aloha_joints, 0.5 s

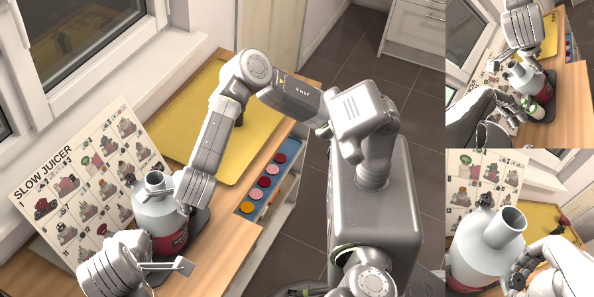R joints 130 -3 -107 86 108 -110 151, 435 10 1022, 1 0 -100, 31 -95 0, 18, tips 14 30 124, 24 63 125, 5 63 125, -10 43 56, -22 42 51. L joints 102 49 -48 81 114 -107 -31, 460 262 1153, 0 -1 -100, -20 98 -1, 32, tips 15 -23 124, 24 -70 125, 6 -70 125, -10 -40 66, -22 -39 59. Torso joints 220. Base. Camera 261 667 1957, 8 -67 -74, -99 -13 0
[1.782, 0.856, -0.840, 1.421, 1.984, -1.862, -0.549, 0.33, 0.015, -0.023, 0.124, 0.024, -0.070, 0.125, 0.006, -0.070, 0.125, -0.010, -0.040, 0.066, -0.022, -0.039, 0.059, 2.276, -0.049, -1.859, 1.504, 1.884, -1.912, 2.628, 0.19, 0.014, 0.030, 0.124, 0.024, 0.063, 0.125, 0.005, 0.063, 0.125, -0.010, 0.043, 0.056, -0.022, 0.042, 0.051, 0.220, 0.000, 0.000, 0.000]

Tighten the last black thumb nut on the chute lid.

[1.783, 0.857, -0.839, 1.424, 1.986, -1.862, -0.546, 0.33, 0.015, -0.023, 0.124, 0.024, -0.070, 0.125, 0.006, -0.070, 0.125, -0.010, -0.040, 0.066, -0.021, -0.039, 0.059, 2.356, -0.224, -2.204, 1.150, 2.462, -1.936, 3.025, 0.03, 0.017, 0.053, 0.116, 0.022, 0.052, 0.121, 0.005, 0.052, 0.120, -0.010, 0.043, 0.056, -0.021, 0.041, 0.051, 0.221, 0.000, 0.000, 0.000]
